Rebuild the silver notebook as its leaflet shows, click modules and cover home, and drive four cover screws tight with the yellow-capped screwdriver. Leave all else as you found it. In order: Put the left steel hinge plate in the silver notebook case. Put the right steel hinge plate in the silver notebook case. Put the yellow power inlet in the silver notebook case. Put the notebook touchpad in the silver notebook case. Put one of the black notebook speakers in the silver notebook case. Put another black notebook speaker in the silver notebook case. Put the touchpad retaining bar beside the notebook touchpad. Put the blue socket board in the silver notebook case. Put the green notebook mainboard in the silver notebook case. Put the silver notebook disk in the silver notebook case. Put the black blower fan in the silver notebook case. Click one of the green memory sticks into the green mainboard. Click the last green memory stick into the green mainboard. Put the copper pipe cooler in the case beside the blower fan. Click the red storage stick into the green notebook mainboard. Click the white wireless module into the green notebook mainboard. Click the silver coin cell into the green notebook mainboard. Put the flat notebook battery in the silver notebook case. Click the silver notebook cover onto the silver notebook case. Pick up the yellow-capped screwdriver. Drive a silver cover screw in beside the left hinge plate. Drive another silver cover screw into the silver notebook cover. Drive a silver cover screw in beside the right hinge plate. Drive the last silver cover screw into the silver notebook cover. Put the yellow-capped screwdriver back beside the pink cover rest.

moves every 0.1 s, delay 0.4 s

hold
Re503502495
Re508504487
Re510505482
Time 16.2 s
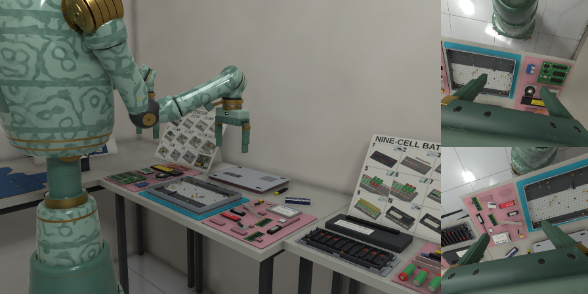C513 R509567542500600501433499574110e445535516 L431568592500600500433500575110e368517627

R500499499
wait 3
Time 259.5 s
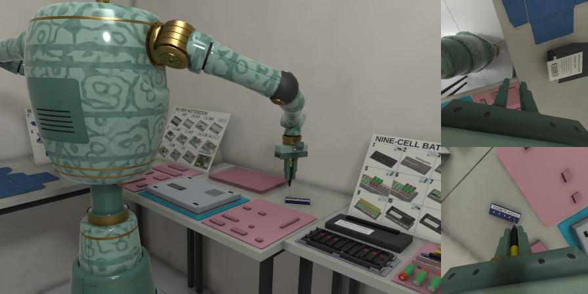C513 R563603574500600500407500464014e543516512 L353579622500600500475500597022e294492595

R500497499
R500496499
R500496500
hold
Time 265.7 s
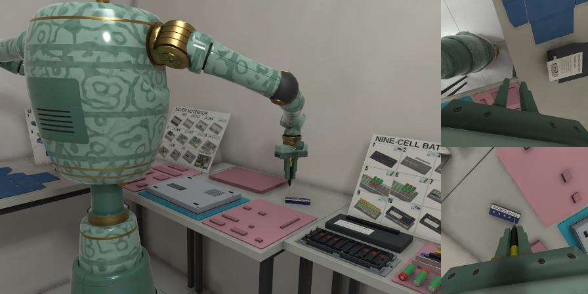C513 R563603574500600499407500464014e543516513 L353579622500600500475500597022e294492595

R500496500
R500497500
hold
hold
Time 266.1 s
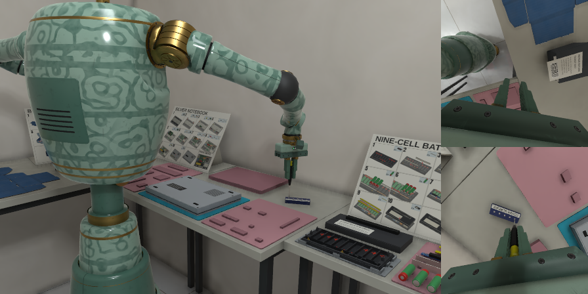C513 R563602574500600499407500464014e543516512 L353579622500600500475500597022e294492595

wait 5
R500500499
R500501499
R500503500
R500504500
R499503500
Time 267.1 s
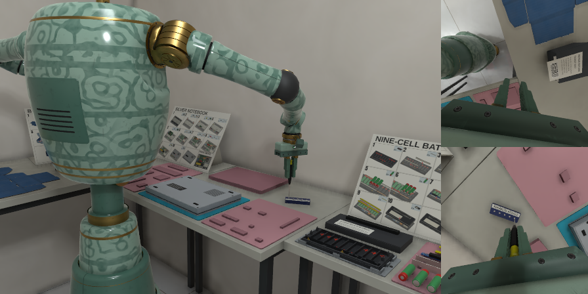C513 R563601574500600499407500464014e543515512 L353579622500600500475500597022e294492595

R499502500
hold
hold
hold
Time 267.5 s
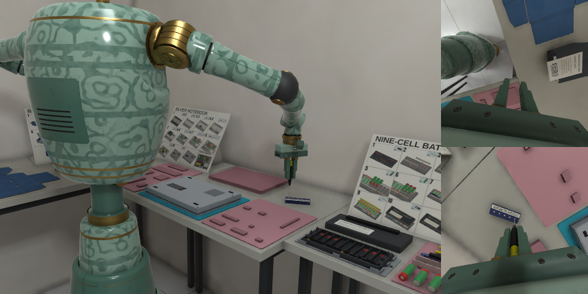C513 R563603574500600499407500464014e543516513 L354579622500600500475500597022e294492595

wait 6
R500498500
hold
R500498500
R500498499
R500497499
R500496500
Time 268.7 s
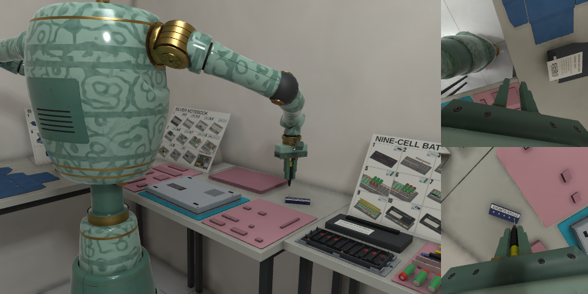C513 R563603574500600499407500464014e543516513 L353579622500600500475500597022e294492595

R500496500
R500497500
hold
hold
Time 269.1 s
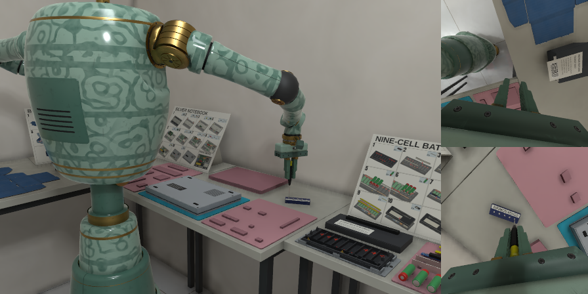C513 R563602574500600499407500464014e543515512 L353579622500600500475500597022e294492595

hold
hold
hold
hold
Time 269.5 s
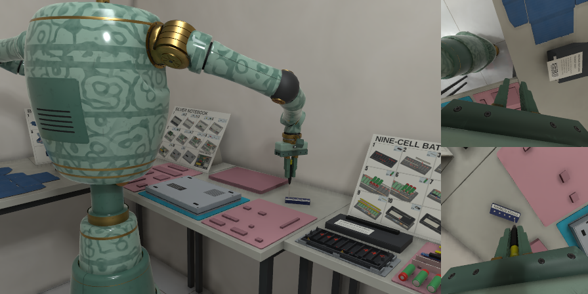C513 R563601574500600499407500464014e544515512 L353579622500600500475500597022e294492595

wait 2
R500501500
R500502500501500500500
R500503499
R500503499
R500504499
R500503500
R499502500
hold
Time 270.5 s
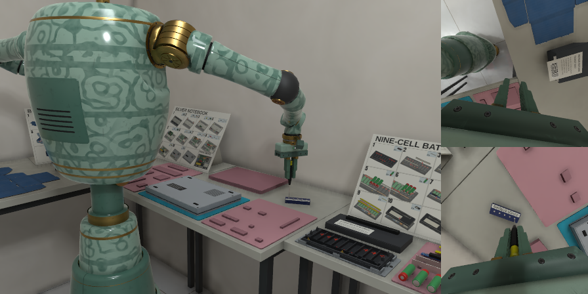C513 R563603574500600500407500464014e543516512 L353579622500600500475500597022e294492595

hold
hold
hold
hold
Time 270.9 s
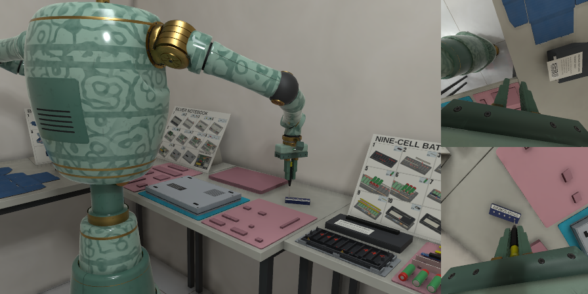C513 R563603574500600500407500464014e543516512 L353579622500600500475500597022e294492595

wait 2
R500500500
R500499500
R500498500
R500497500
hold
R500497499e502495501
R500496499
R500496500
hold
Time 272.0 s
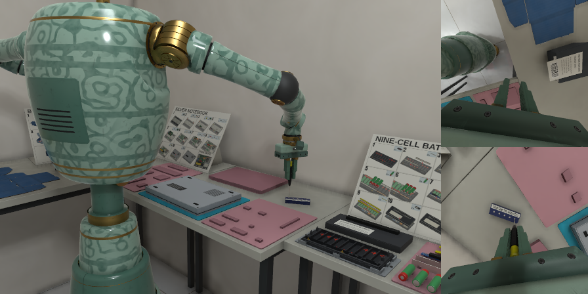C513 R563603574500600500407500464014e543516512 L353579622500600500475500597022e294492595

R500499500
hold
hold
hold
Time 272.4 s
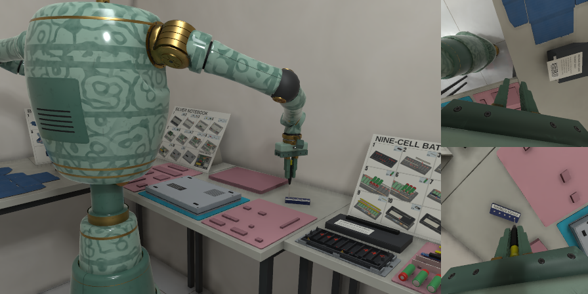C513 R563601574500600500407500464014e544514512 L353579622500600500475500597022e294492595

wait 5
R500501500
R500503500
R500504500
R500503500
R500502500
hold
hold
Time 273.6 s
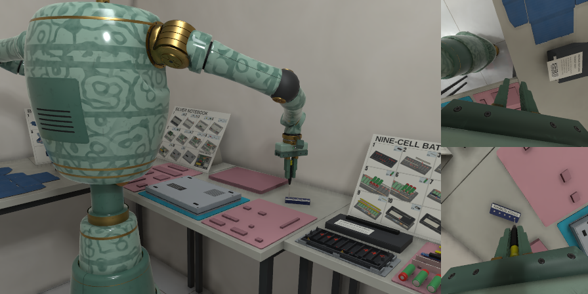C513 R563602574500600500407500464014e544515512 L353579622500600500475500597022e294492595

hold
hold
hold
hold
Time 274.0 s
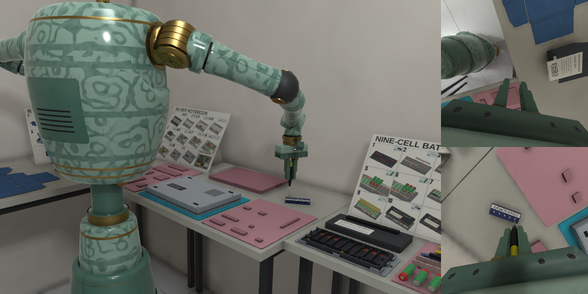C513 R563603574500600500407500464014e543515513 L353579622500600500475500597022e294492595

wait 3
R499499499
R499498499
R500498500
R500497500
hold
R500497500
R500496500
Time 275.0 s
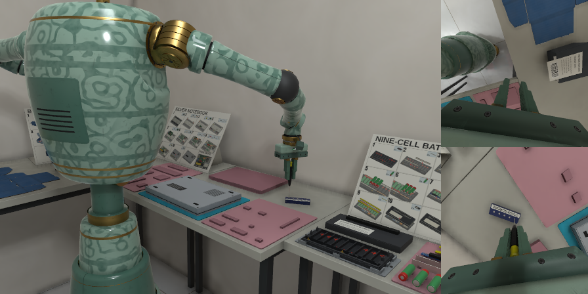C513 R563603574500600500407500464014e544515512 L353579622500600500475500597022e294492595

hold
hold
hold
hold
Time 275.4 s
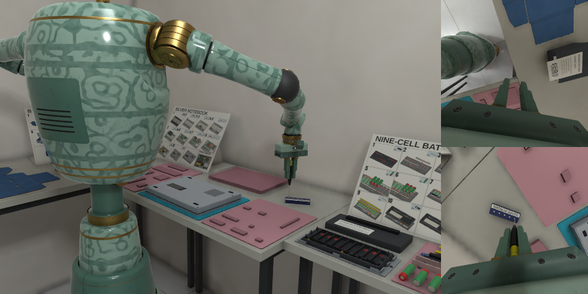C513 R563602574500600500407500464014e544514512 L353579622500600500475500597022e294492595

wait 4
R500500500499500500500
R500502500
R499503500
R499503500
R500503500
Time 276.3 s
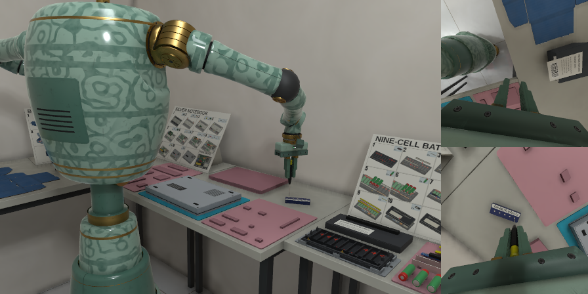C513 R563601574500600500407500464014e544514512 L353579622500600500475500597022e294492595

R500502500
R500501500
hold
hold
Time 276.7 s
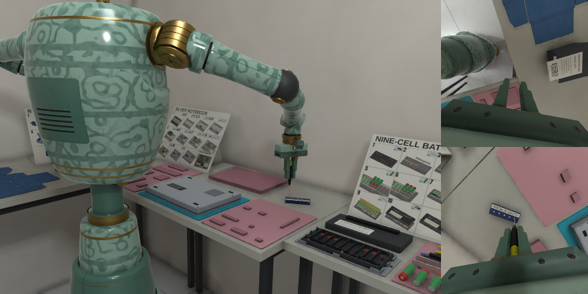C513 R563603574500600499407500464014e543515513 L353579622500600500475500597022e294492595

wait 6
R500498499
hold
R500498500
R499498500
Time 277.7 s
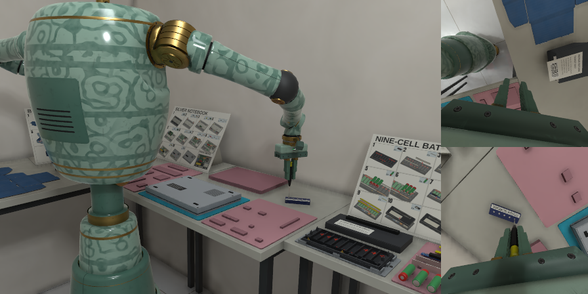C513 R563603575500600499407500464014e543515513 L353579622500600500475500597022e294492595

R499497500
R500496500
R500496500
hold
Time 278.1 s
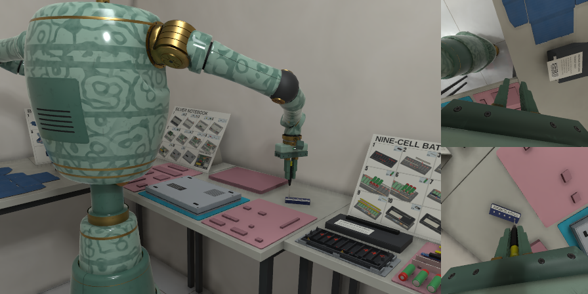C513 R563602574500600499407500464014e543515513 L353579622500600500475500597022e294492595

hold
hold
hold
hold
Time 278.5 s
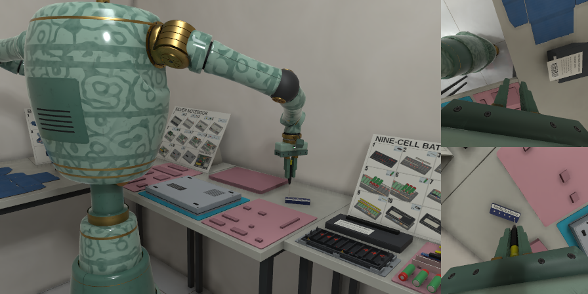C513 R563601574500600499407500464014e544515512 L353579622500600500475500597022e294492595

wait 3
R500500499
R500502499501500499500
R500503500
R500503500
R500503500
hold
R499501500
hold
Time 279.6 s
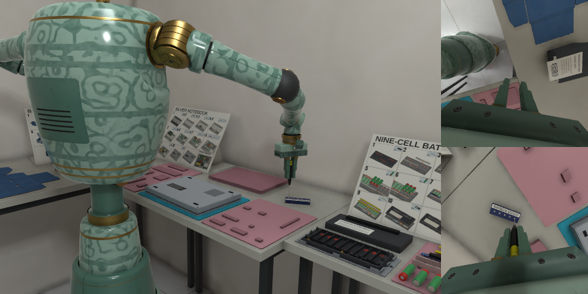C513 R563602574501600500407501464014e544515512 L353579622500600500475500597022e294492595

hold
hold
hold
hold
hold
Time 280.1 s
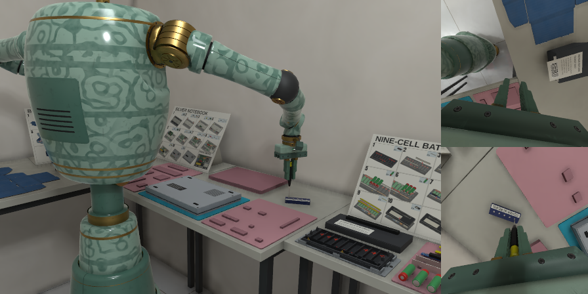C513 R563603574501600500407501464014e543515512 L353579622500600500475500597022e294492595

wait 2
R500499499
hold
R500498500
R500498500
R500497500
hold
R500497500
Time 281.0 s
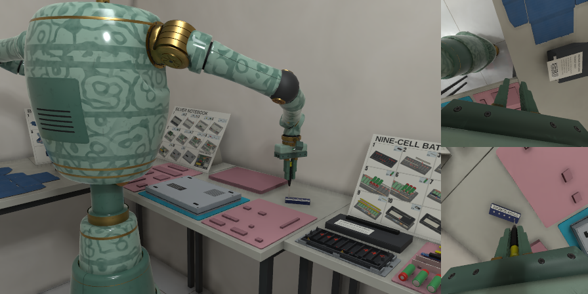C513 R563603574501600500407501464014e543515512 L353579622500600500475500597022e294492595

R500496500
hold
R500498499
hold
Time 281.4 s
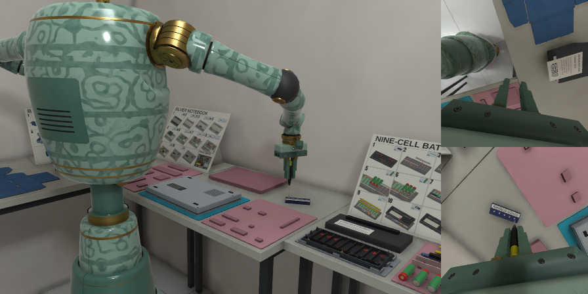C513 R563602574501600500407501464014e544515512 L353579622500600500475500597022e294492595

hold
hold
R500500500
hold
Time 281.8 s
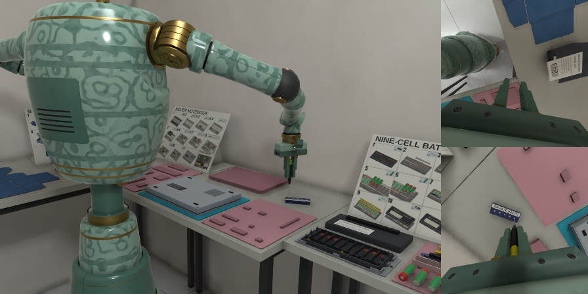C513 R563601574501600500407501464014e544514512 L353579622500600500475500597022e294492595

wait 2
R500501499
R500502499500500501500
R500503500
R500503500
R500503500
R500502500
hold
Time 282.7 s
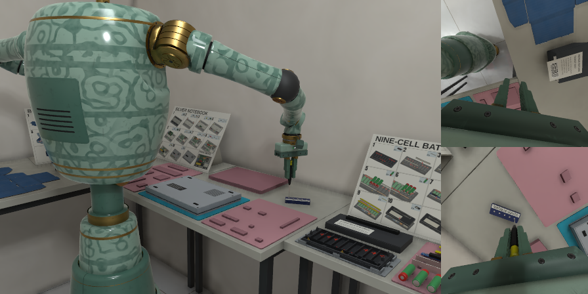C513 R563602574500600500407500464014e544515512 L353579622500600500475500597022e294492595

hold
R500500500
hold
hold
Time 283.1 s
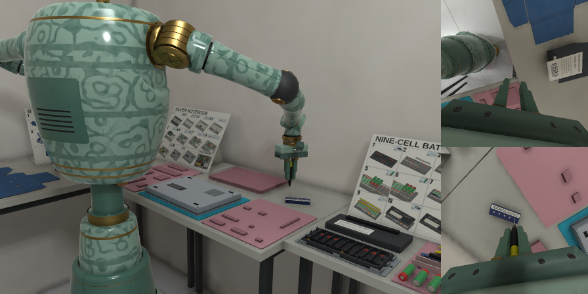C513 R563603574500600500407500464014e543515513 L353579622500600500475500597022e294492595

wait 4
R500499500
hold
R500498500
hold
R500497500
hold
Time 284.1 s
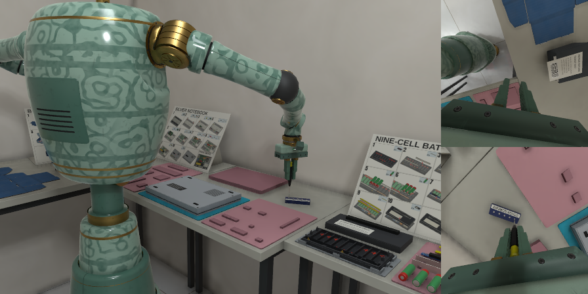C513 R563603574500600500407500464014e543515513 L353579622500600500475500597022e294492595

R500497499
R499496499
hold
hold
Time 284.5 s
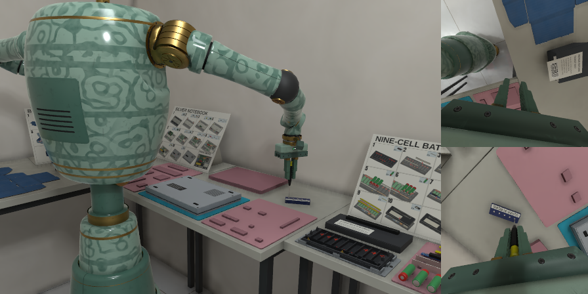C513 R563602574500600500407500464014e544515512 L353579622500600500475500597022e294492595

hold
hold
hold
hold
